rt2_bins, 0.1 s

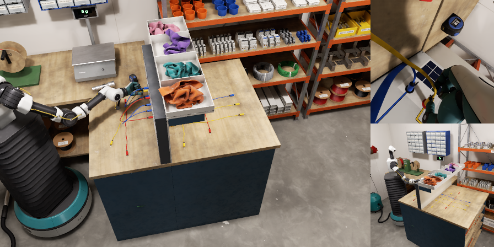R 683 -491 119, 65 -74 -20, 69 68 -26, 10, tips 17 29 106, 18 65 107, 6 43 74, -10 40 65, -21 39 59. Base. Camera -598 -1727 1691, 55 39 -73, 55 -83 -3

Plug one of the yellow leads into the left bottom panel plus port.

0 128 128 128 128 128 128 246 128 130 128 128 126 128 128 128 128 128 128 128 128 128 128 128 128 128
